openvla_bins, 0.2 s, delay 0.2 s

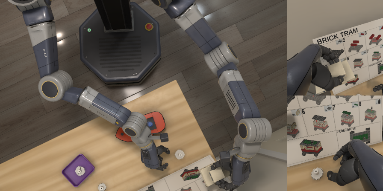R 89 245 1127, 60 16 79, -14 99 -9, 19, tips 15 23 124, 15 71 126, 6 44 74, -10 40 66, -22 40 59. L 241 257 944, -45 27 85, -41 -91 7, 34, tips 16 -23 124, 24 -72 125, 6 -72 125, -10 -43 56, -22 -42 50. Camera 1212, 0 -9 -100

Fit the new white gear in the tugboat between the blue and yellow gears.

138 127 137 127 128 123 48 128 128 128 128 128 128 128 128 128 128 128 128 128 128 128 131 133 124 127 127 127 52 128 128 128 128 128 128 128 128 128 128 128 128 128 128 128
